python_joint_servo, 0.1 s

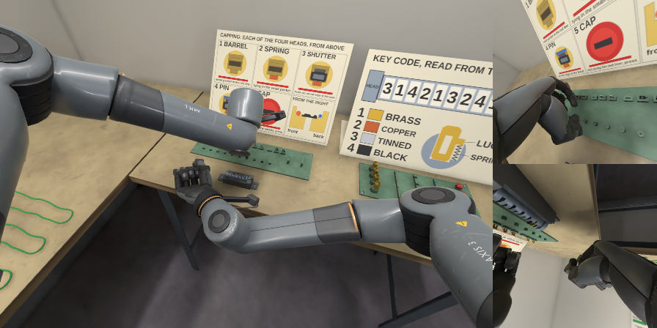R joints 64 25 -95 99 -37 -52 -42, 529 191 918, 81 37 45, 16 61 -78, 0, tips 38 63 102, 25 42 64, 6 40 65, -13 37 59. L joints 100 45 -110 101 63 -67 115, 645 86 862, 0 0 -100, -89 -46 0, 5, tips 17 -31 108, 25 -62 109, 6 -44 74, -13 -40 66. Torso joints 566. Base. Head 6 46. Camera 130 8 1322, 69 7 -72, 10 -99 0
right.servo_j([1.112, 0.438, -1.655, 1.722, -0.651, -0.904, -0.731])
right.gripper.move(0.000)
right.move_thumb(0.038, 0.063, 0.102)
right.move_index(0.025, 0.042, 0.064)
right.move_middle(0.006, 0.040, 0.065)
right.move_ring(-0.013, 0.037, 0.059)
left.servo_j([1.749, 0.790, -1.924, 1.765, 1.091, -1.176, 2.001])
left.gripper.move(0.005)
left.move_thumb(0.017, -0.031, 0.108)
left.move_index(0.025, -0.062, 0.109)
left.move_middle(0.006, -0.044, 0.074)
left.move_ring(-0.013, -0.040, 0.066)
torso.move(0.566)
base.move(0.000, 0.000, 0.000)
head.move(0.100, 0.804)

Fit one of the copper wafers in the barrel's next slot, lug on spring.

right.servo_j([1.113, 0.438, -1.654, 1.723, -0.649, -0.904, -0.732])
right.move_thumb(0.037, 0.064, 0.102)
right.move_ring(-0.013, 0.037, 0.060)
left.servo_j([1.740, 0.820, -1.951, 1.722, 1.032, -0.991, 1.798])
left.gripper.move(0.006)
